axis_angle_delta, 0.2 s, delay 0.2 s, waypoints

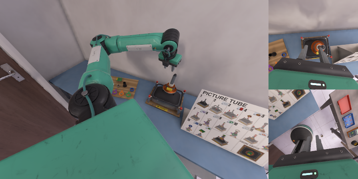R 454 -292 339, 1 0 -100, 17 -99 0, 18. L 539 374 319, 46 13 -88, 27 -96 0, 41. Base. Head 59 47. Camera 96 68 643, 35 59 -73, 86 -52 0

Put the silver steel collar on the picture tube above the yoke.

right position: 0.0 0.0 0.0; rotation: -0.50 0.00 -0.86 0.4
left position: -5.7 7.2 -5.4; rotation: -0.29 0.92 0.27 6.6
head: -0.2 0.0
